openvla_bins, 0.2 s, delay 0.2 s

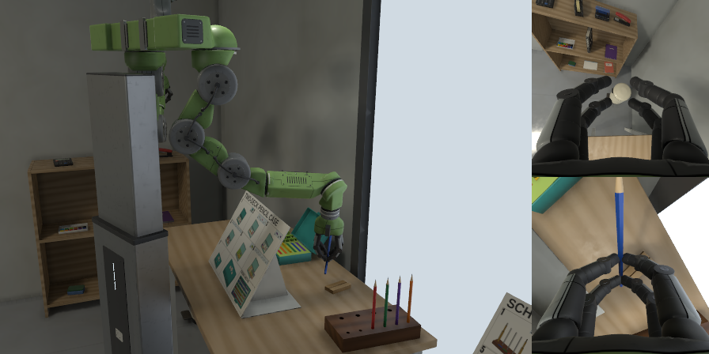R 204 258 1557, 1 90 43, 97 9 -21, 2, tips 18 -8 147, 18 10 147, -18 6 145, -18 -5 146. L -481 -355 2132, -11 48 87, 90 -32 29, 25, tips 18 21 147, 18 -20 147, -18 -20 147, -18 20 147. Base. Camera 1489, 0 -97 -24

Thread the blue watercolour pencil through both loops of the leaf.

125 126 145 106 111 124 1 128 128 128 128 128 128 128 128 128 128 128 128 128 128 128 128 128 128 51 128 128 128 128 128 128 128 128 128 128 128 128 128 128 128
